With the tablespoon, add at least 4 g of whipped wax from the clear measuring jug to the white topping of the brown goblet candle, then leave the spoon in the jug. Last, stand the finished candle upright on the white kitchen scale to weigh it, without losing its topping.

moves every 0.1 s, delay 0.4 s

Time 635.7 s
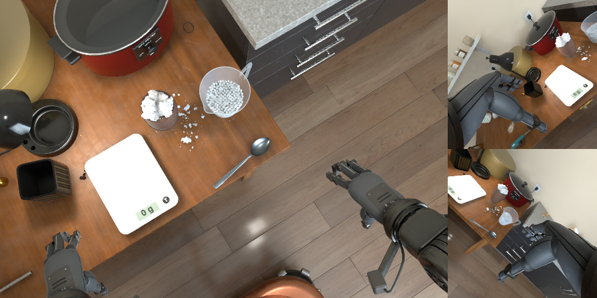C580 R556671255499600499447500585080t513490603i518589604m503590605r489590602e606583180 L451668231500600500552500414081t513510603i518411604m503411605r489410602e479589141

hold
R500502500 L500502500
R500509500e500509500 L500508500e500509500
R500517500e500518499 L500517500e500518500
R500523499e500523500 L500524500e500523500
R500526500e500522503 L500526500e500522502
R500525500e500522503 L500524499e500521501
R500522500e500521501 L500521500e500521500
R499519499e500521499 L500519500e500520500
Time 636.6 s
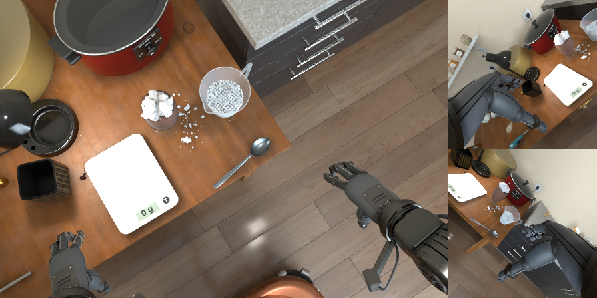C580 R556676255499600499447500585080t513490603i518589604m503590605r489590602e606587181 L451674231500600500552500414081t513510603i518411604m503411605r489410602e479593141

R500518499e500520498 L500518499e500520499
R500512500e500518495 L501512500e500518497
hold
hold
hold
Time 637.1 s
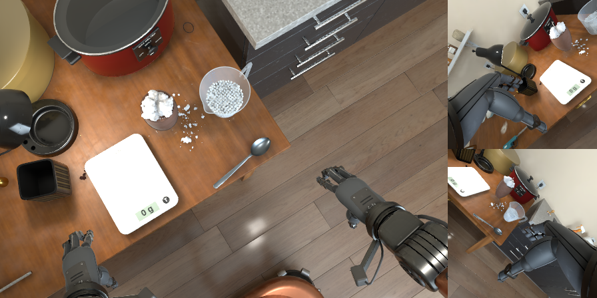C580 R556689255499600499447500585080t513490603i518589604m503590605r489590602e606598182 L450686231500600500552500414081t513510603i518411604m503411605r489410602e479604142

hold
hold
R493509505500499500500t500509501i500491501m500491500r500491500
R486518511500498500500t500512501i500488501m500488500r500488500 L500500499
R478527518500497500500t500513501i500487501m500488500r500488500
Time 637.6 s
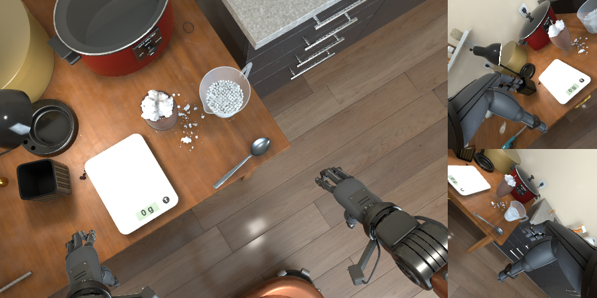C580 R556690255499600499447500585080t513490603i518589604m503590605r489590602e606603180 L451688231500600500552500414081t513510603i518411604m503411605r489410602e479609141

R473533521501497500500t500512500i500489500m500488500r500489500
R471536522501497500500t500512500i500489500m500488500r500488500
R470536522501496500500t500512500i500490500m500488500r500488500
R470536523501496500500t500511500i500489500m500488500r500488500e477525542
R470536523501497500500t500510500i500489500m500489500r500489500
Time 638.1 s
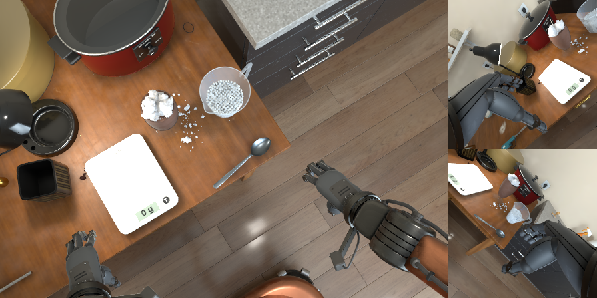C580 R547701262500600499444500583059t513504605i518574606m503576605r490576602e605609197 L451688231500600500552500414081t513510603i518411604m503411605r489410602e479609141

R470536523501497500500t500508500i500494500m500495500r500495500
R471536523501496500500t500503500i500496500m500496500r500496500
R471536523500496500500t500502499i500496499
R472536522500497500500t501513497i500491498m500494499
R478538517501498500500t500501500i500500499m500499500
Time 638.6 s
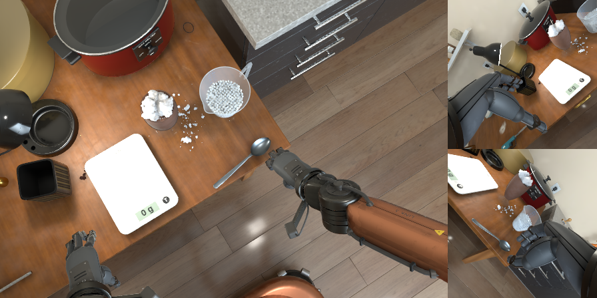C580 R532720272500600500439500579028t513518605i518559606m503559605r490560602e595620216 L451688230500600500552500414081t513510603i518411604m503411605r489410602e479609141

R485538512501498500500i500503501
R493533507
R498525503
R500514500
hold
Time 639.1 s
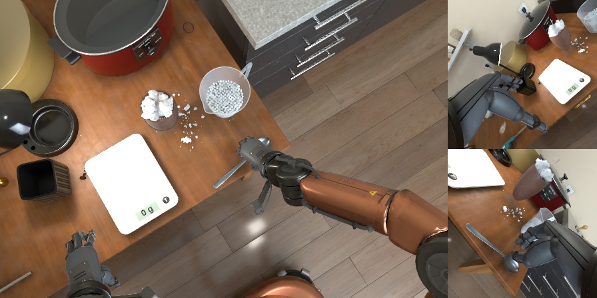C580 R518743283501600500434501575018t513525604i518555605m503556605r490557602e583644235 L451688231500600500552500414081t513510603i518411604m503411605r489410602e479609141

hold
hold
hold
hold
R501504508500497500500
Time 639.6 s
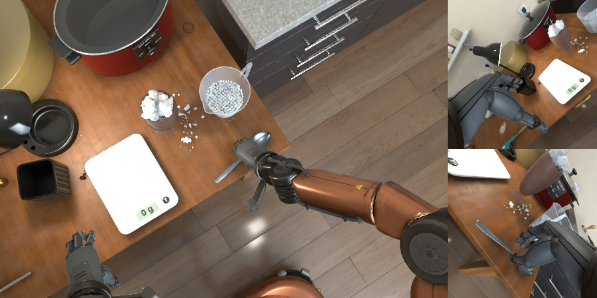C580 R517750284500600500434500575022t513522605i518557606m503556605r490557602e584651238 L451688231500600500552500414081t513510603i518411604m503411605r489410602e479609141

R502508515500495500500
R501511518500494501500
R501511520500494501500
R501510520500494500500
R500508518501494500500
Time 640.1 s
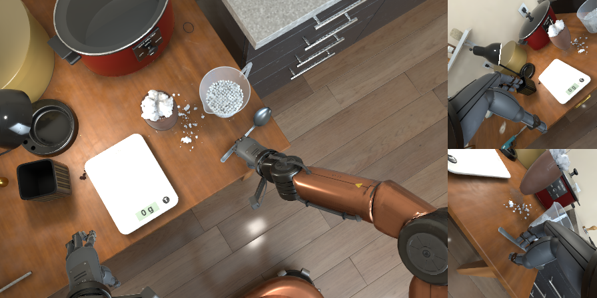C580 R518752287500600500431500573022t513522605i518557606m503556605r490557602e582652238 L451688230500600500552500414081t513510603i518411604m503411605r489410602e479609141

R500511511
R503514505
R502509502500500500500
hold
hold
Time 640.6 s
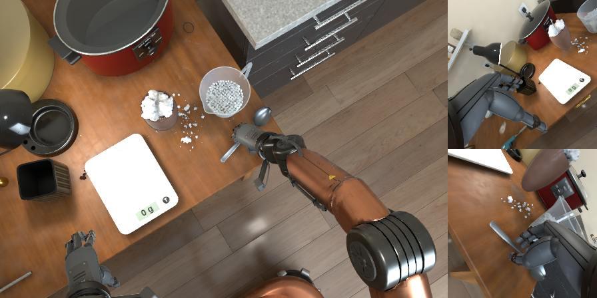C580 R518758296500600500424500566022t513522605i518557606m503556605r490557602e564655236 L450689230500600500552500414081t513510603i518411604m503411605r489410602e479609141

hold
Rm500502501
hold
R502497501501501501500
R503496502502501503500m500503501
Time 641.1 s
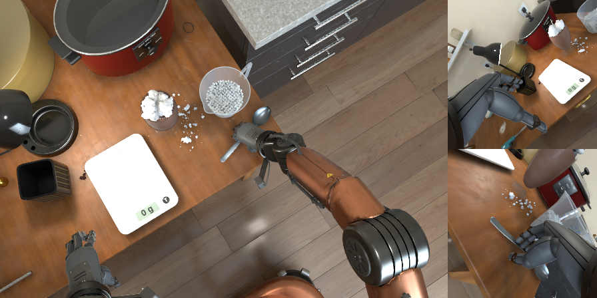C580 R518760296499600500424499565021t513522605i518557606m503555605r490557602e564657237 L451688230500600500552500414081t513510603i518411604m503411605r489410602e479609141

R501505499502500503500m500501500e539514511
R499507499502500503500e552529514
R505497507504501503500m500500501e560533510
R508495510504502503500m500501501e547528504
R506496509504502504500
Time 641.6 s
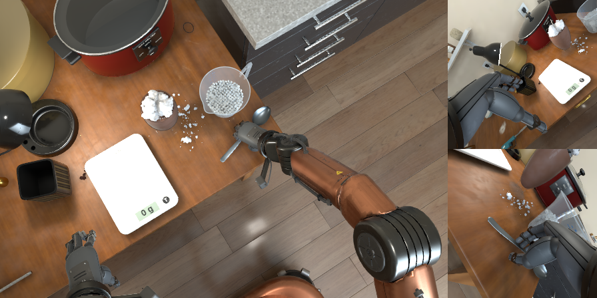C580 R518759297497600502425496566023t512522605i518557606m503558606r490557602e569657238 L451688231500600500552500414081t513510603i518411604m503411605r489410602e479609141

R502498505504501504500
R502503505503501503500
R503509504502501503500
R501507502
R501503501
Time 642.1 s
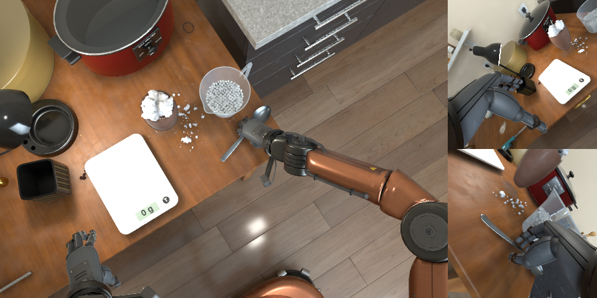C580 R520758300491599509427487567022t512522605i518557606m503557605r490557602e593671242 L451688231500600500552500414081t513510603i518411604m503411605r489410602e479609141

hold
hold
hold
hold
R499500499501500500500
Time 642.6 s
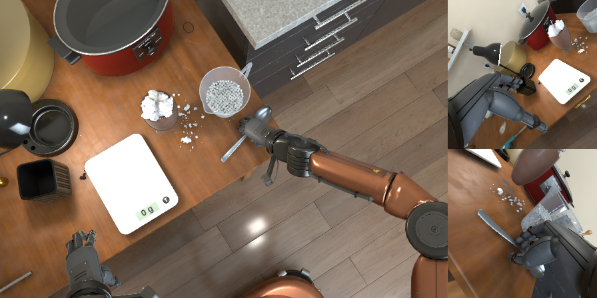C580 R520761302487599512428483567022t513522605i518557606m503557605r490557602e597678242 L451688231500600500552500414081t513510603i518411604m503411605r489410602e479609141

R499501500
R499503500
R500503500
R500500500
hold
R500500500
hold
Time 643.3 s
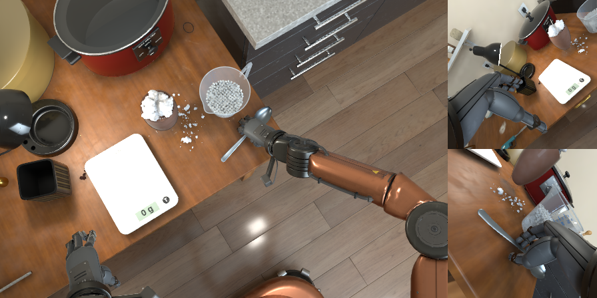C580 R520761302487598513428482567022t512522605i518557606m503557605r490557602e597679242 L451688231500600500552500414081t513510603i518411604m503411605r489410602e479609141

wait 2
Rt500503500i500494500m500496500r500496500
Rt500505500i500493500m500495500r500495500
Ri500493499m500495500r500494500
Rt500505500i500492499m500495500r500494500
Rt500504500i500493500m500495500r500494500
Rt500504500i500495500m500495500r500494500
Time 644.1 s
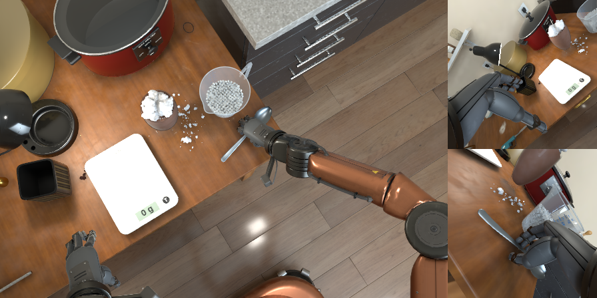C580 R520761302487598512428482567019t512523605i518555606m503555605r490555602e597679242 L451688230500600500552500414081t513510603i518411604m503411605r489410602e479609141

Rt500505500i500495500m500494500r500494500
Rt500500499m500494500r500496499
Rt500502499i500497499m500499499r500498499
Rt501507498i499495498m500500499r500498499
Rt501511497r500499500
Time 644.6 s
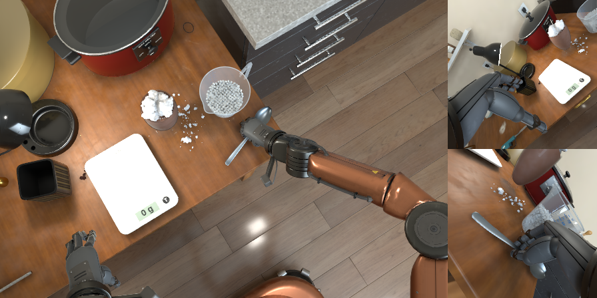C580 R520762302487598512428482567005t513529605i518545606m503548606r489547603e597679242 L451688231500600500552500414081t513510603i518411604m503411605r489410602e479609141

Rt501512497m500499500
Rt501510497
Ri500497499
hold
R500499499
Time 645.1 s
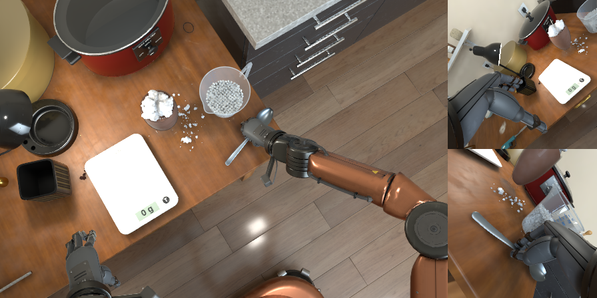C580 R520762302487598512428482567002t512529605i517542605m503545605r489544602e597679242 L451688231500600500552500414081t513510603i518411604m503411605r489410602e479609141

R501500497499497499500
R501501496498494497500
R501502496497492496500
R502500498497491497500e448463498
R504497501498491497500t503507499i500496499r501497499e446470493
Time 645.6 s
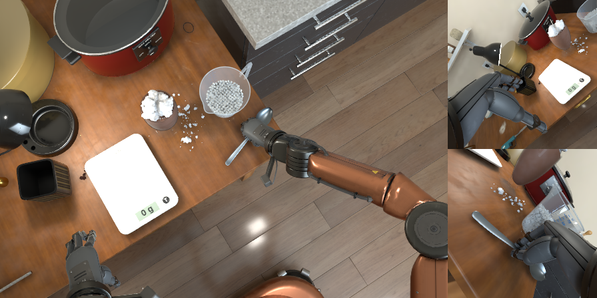C580 R520762301487598512428483567001t512529605i517543606m503544605r489544603e597678242 L451688231500600500552500414081t513510603i518411604m503411605r489410602e479609141

R504496499497490495500r500498499e454482492
R504496498497488494500i500496499m500499500e465492493
R506499496496485493500
R506500496496484493500t501506498i499495498m500498499
R506500495497483493500i499495498
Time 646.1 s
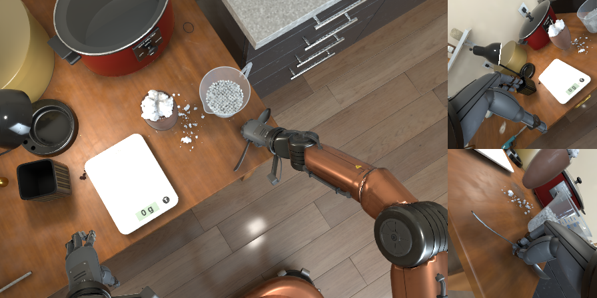C580 R521762300492599506418490557000t512534603i517541605m503544605r489544602e578664241 L450689231500600500552500414081t513510603i518411604m503411605r489410602e479609141

R506500494498482494500
R506500494499482495500m500499500
R506500494499482495500
R506499494499482495500
R506499495500482495500
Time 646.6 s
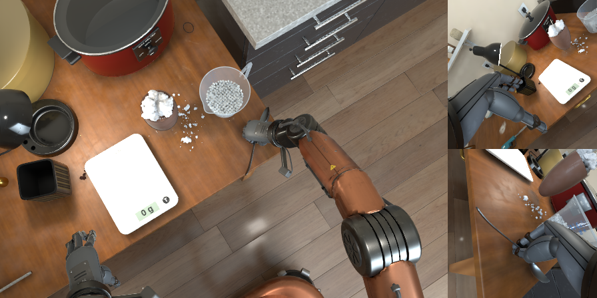C580 R525762298504600499404504529000t511534604i517540605m503542604r489542602e564665239 L451688231500600500552500414081t513510603i518411604m503411605r489410602e479609141

R505500496500482495500
R505500497500482495500
R504500497501482495500
R504499498501483496500
R504499497501482496500
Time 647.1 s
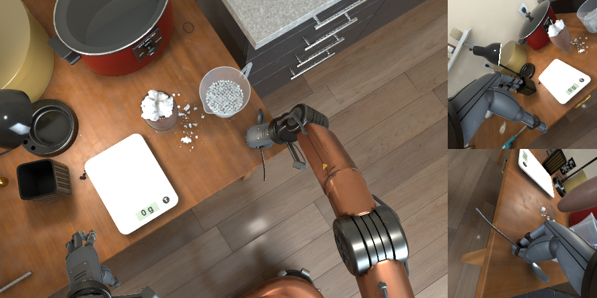C580 R528762295513599501401513496000t511534604i517540605m503542605r489542602e562669239 L451688231500600500552500414081t513510603i518411604m503411605r489410602e479609141

R504500498502482496500
R503500499502482496500
R502499500502482495500e492512497
R502499500503482496500
R502499500503482496500e491509497 Le500500500
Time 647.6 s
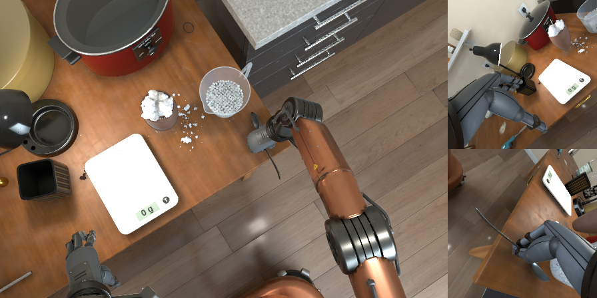C580 R531761294519598507408520466000t511534604i517540605m503542605r489542602e560674239 L451688231500600500552500414081t513510603i518411604m503411605r489410602e479609141

R502500501503482496500
R502500501503482497500
R502499501503482497500e493506497
R502499501503482497500
R501499502504482497500
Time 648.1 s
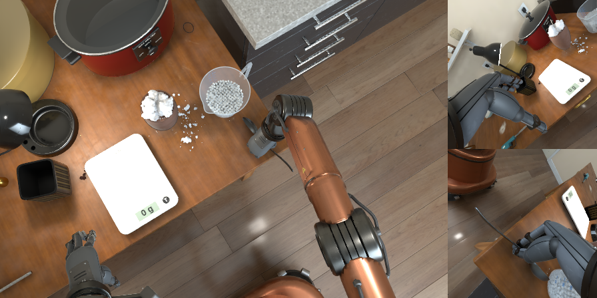C580 R532761294522596519426529439000t511534604i517540605m503542605r489543602e557679237 L451688231500600500552500414081t513510603i518411604m503411605r489410602e479609141

R503500502504483498500
R502499502503482498500
R502499502502482498500
R502500503502482499500
R502500503501481500500e497506498
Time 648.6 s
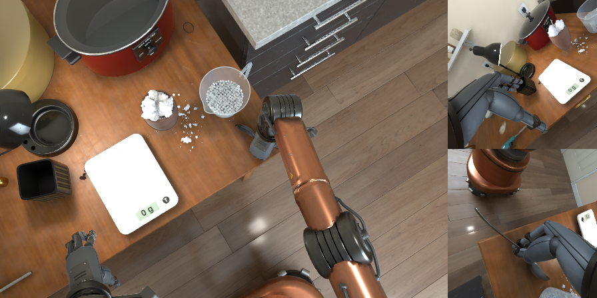C580 R533761296518593531452536420000t511534604i517540605m503542605r489543602e554682236 L451689231500600500552500414081t513510603i518411604m503411605r489410602e479608141

R502499503501481500500
R502499503500482500500
R502499504500482500500
R503500504500481499500
R502500504500481499500
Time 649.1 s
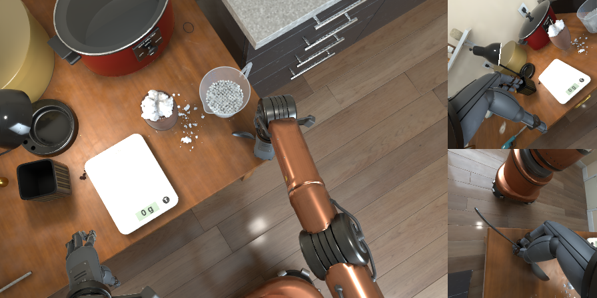C580 R534761298506592540486540410000t511534604i517540605m503542605r489543602e551683235 L451689231500600500552500414081t513510603i518411604m503411605r489410602e479609141

R502499503500482500500
R502500503500482500500
R501499504501483500500
R502500503500484500500
R501499502500489500500
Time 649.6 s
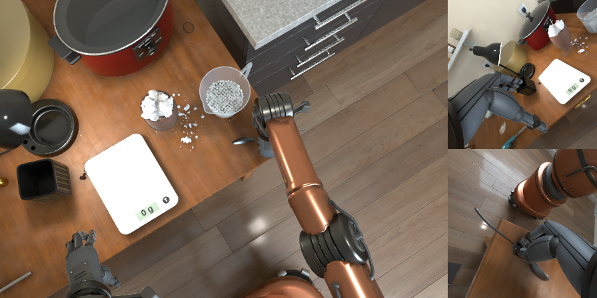C580 R534761300494592540515540410000t511534604i517540605m503542605r489543602e554688236 L451688231500600500552500414081t513510603i518411604m503411605r489410602e479609141

R501500501500495500500
hold
hold
hold
R500499499t501503499i500498499
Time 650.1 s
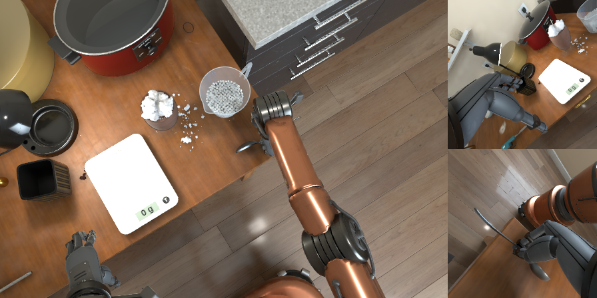C580 R535761301482591536540540418000t511534604i517540605m503542605r489543602e555691236 L451688231500600500552500414081t513510603i518411604m503411605r489410602e479609141

R501498498t499500500i500501500
R501497497t500498500i500502501m500502500r500502500
R501497497t500496500i500505501m500505500r500505500e488487495
R502497497t501491500i500514501m500512500r500511500
R502496497t502490500i501517501m500513500r500514500
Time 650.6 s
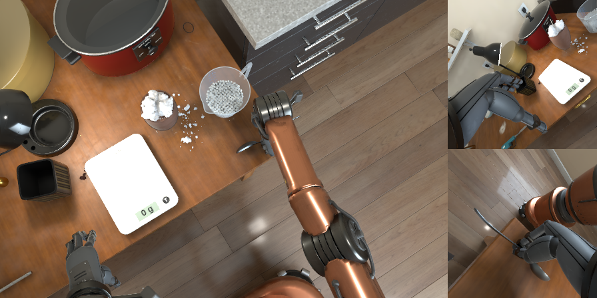C580 R535761301482591536541540418000t511533604i517539605m503542605r489543602e554688236 L451688231500600500552500414081t513510603i518411604m503411605r489410602e479609141

Rt502492500i500515500m500511500r500509500
Ri500508499m500506501r500506500
hold
hold
R501488498500504500500
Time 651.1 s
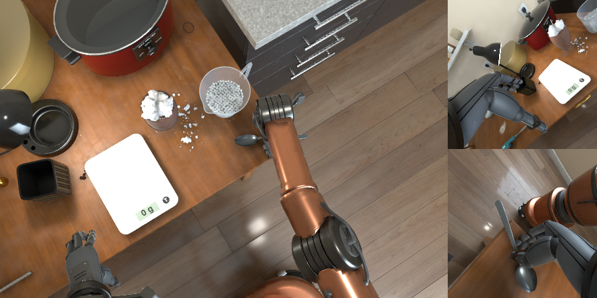C580 R536760300482591536540541418017t512524604i518553606m503554604r489555602e549683234 L451688231500600500552500414081t513510603i518411604m503411605r489410602e479609141

R501476497500509500500
R501476497499516500500
R502484498497522500500
R502491500496528501500
R502496500496531501500
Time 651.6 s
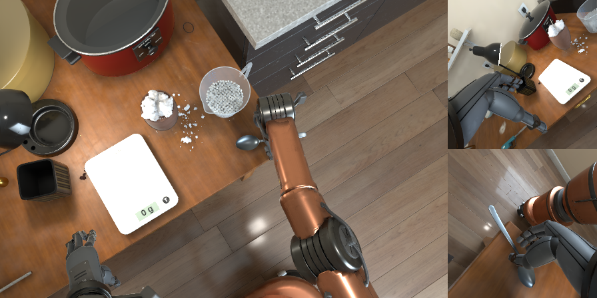C580 R536755299484591537535541416024t513521604i518558605m503558605r489558602e548677233 L451688231500600500552500414081t513510603i518411604m503411605r489410602e479609141

R502498500495533501500
R502498500495533501500
R502498501495534502500
R502498501495533502500
R503498501496533502500
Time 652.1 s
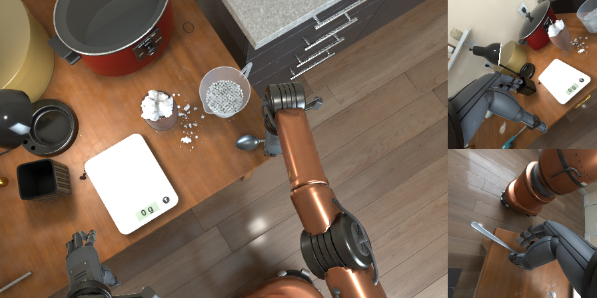C580 R537750299501593536494536407024t513521604i518558605m503558605r489558602e552679236 L451688231500600500552500414081t513510603i518411604m503411605r489410602e479609141

R503498501496534503500
R502497500497533504500
R503498501498533505500
R503497501498533505500
R503497501498533505500
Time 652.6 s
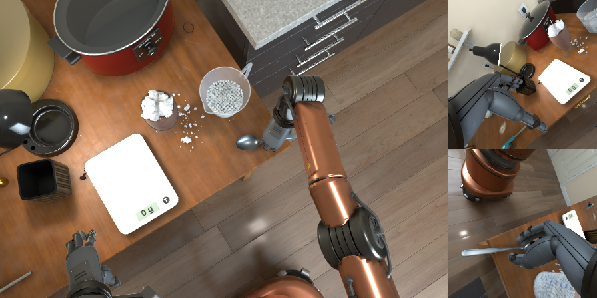C580 R539749299517597520434526430024t513521604i518558605m503558605r489558602e560680239 L451688231500600500552500414081t513510603i518411604m503411605r489410602e479609141

R503498501498533505500e499475496
R504498501499533505500
R504497500500533505500
R504497500501533505500
R504498500502533505500
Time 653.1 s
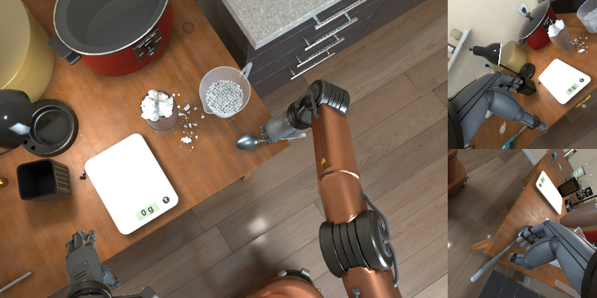C580 R541748299516599504403517482024t513521604i518558605m503558605r489558602e558666237 L451688231500600500552500414081t513510603i518411604m503411605r489410602e479609141

R504498500502533504500
R503498500502533504500
R504498500502533505500
R506498500500532506500
R507499500497531508500
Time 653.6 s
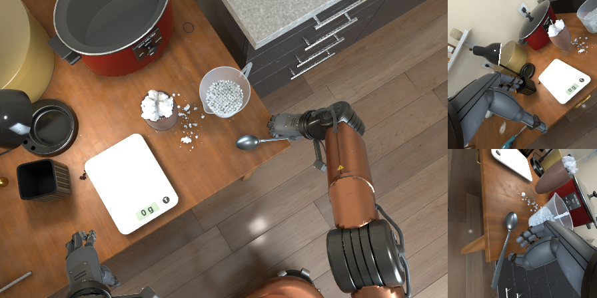C580 R542748299509600499407509537024t513521604i518558605m503558605r489558602e556655233 L451688231500600500552500414081t513510603i518411604m503411605r489410602e479609141

R509501501494530512500
R512502502491528515500
R514503502489526517500
R515503502488524519500
R515504502487524520500
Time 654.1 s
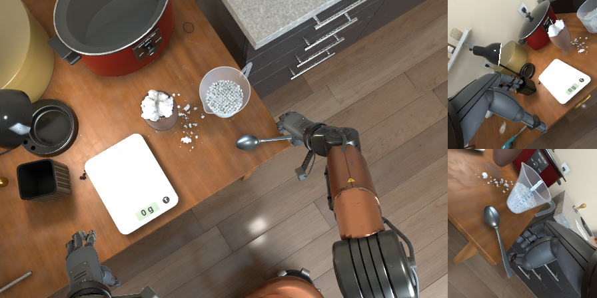C580 R545747299492600494449501586024t513521604i518558605m503558605r489558602e557646230 L451688230500600500552500414081t513510603i518411604m503411605r489410602e479609141

R515504502487523520500
R515504501487523520500e518507507
R516505500487524519500
R515506500487524519500
R514505500487523520500
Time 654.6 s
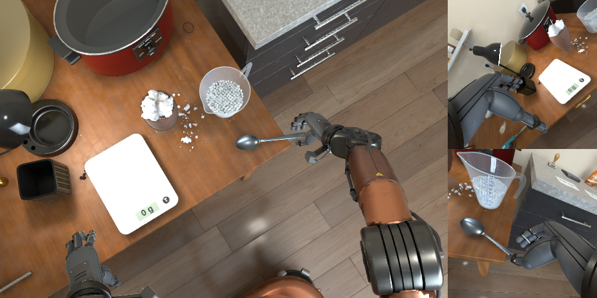C580 R551749300454587484492514599024t513521604i518558605m503558605r489558602e568648234 L451688231500600500552500414081t513510603i518411604m503411605r489410602e479609141

R514505500487523520500
R512506500487524520500
R509507499487524520500
R507508499487524520500
R504510499487523520500e509511504
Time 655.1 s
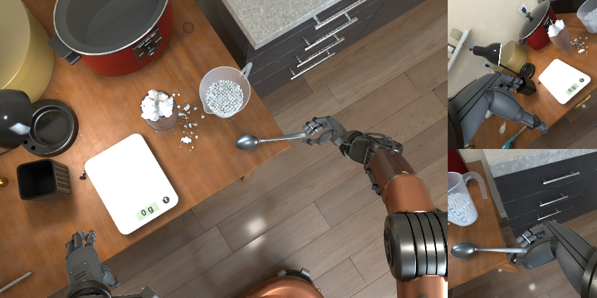C580 R558751301421560494524541588024t513521604i518558605m503558605r489558602e578652238 L451688231500600500552500414081t513510603i518411604m503411605r489410602e479609141

R501511499487523520500
R498512499487524520500
R496512500487524520500
R495513500487524520500
R496513500487523519500e521510501
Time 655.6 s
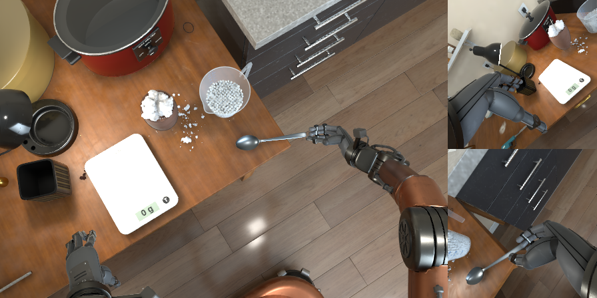C580 R561755301407529522537572559024t513521604i518558605m503558605r489558602e585657240 L451688231500600500552500414081t513510603i518411604m503411605r489410602e479609141

R495512499487523519500e532512500
R495511500487524519500e533514499
R494510500488522518500e525515499
R495509500489519517500e520516499
R496507499491515513500e518513498
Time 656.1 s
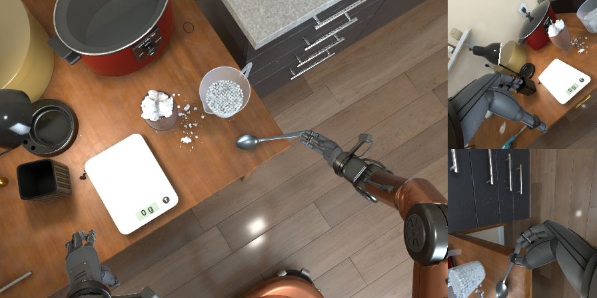C580 R559760302417508555527593527024t513521604i518558605m503558605r489558602e590662241 L450689231500600500552500414081t513510603i518411604m503411605r489410602e479609141

R497505500494511509500e513509498
R498502500497505505500e507506499
hold
R500500500500500500500
hold
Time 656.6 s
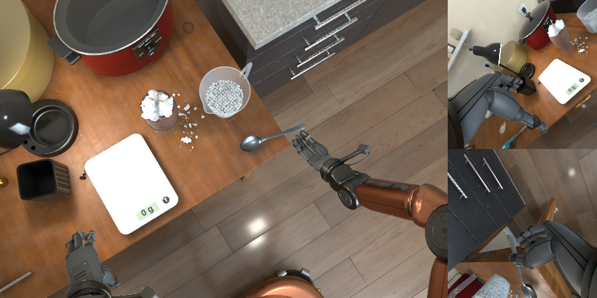C580 R557765303440500580503600502024t513521604i518558605m503558605r489558602e604670240 L451689231500600500552500414081t513510603i518411604m503411605r489410602e479609141

hold
R498501504500507500500e493502502
R497503507500513500500e489505503
R496504508500515500500e487506503
R497504507500513500500e488507503
R498502505500508500500e492505502
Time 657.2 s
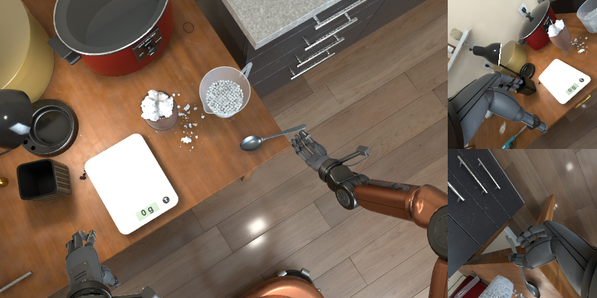C580 R557766304446500584500600500024t513521604i518558605m503558605r489558602e604671240 L451688230500600500552500414081t513510603i518411604m503411605r489410602e479609141

hold
hold
hold
hold
Rt500505500i500496500m500495500r500496500
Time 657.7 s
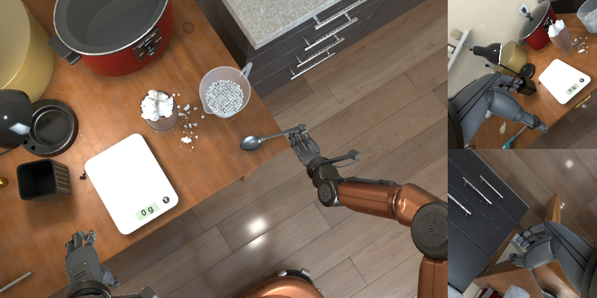C580 R556767308462500592500600500024t513521604i518558605m503558605r489558602e600674241 L451688231500600500552500414081t513510603i518411604m503411605r489410602e479609141

hold
Ri500496500m500494500r500496500
Rt500504500i500496500m500494500r500496500
Rt500503500i500496500m500494500r500496500
Rt500503500i500496500m500494499r500496500
Rt500504500i500496500m500494499r500496500
Ri500496500m500495500r500496500
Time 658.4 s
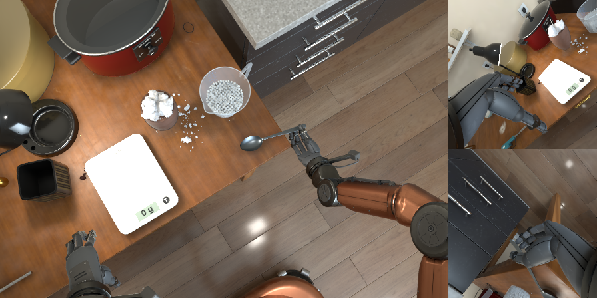C580 R556767308462500592500600500015t513526604i517554605m503552606r489554602e600674241 L451688231500600500552500414081t513510603i518411604m503411605r489410602e479609141

Rt500504500i500495500m500496500r500495500
Rt500504500i500495500r500495500
Rt500504500i500495500m500499500r500495500
Rt500505498i500497499m500497499r500493500
Rt502516493i499492496m501494497
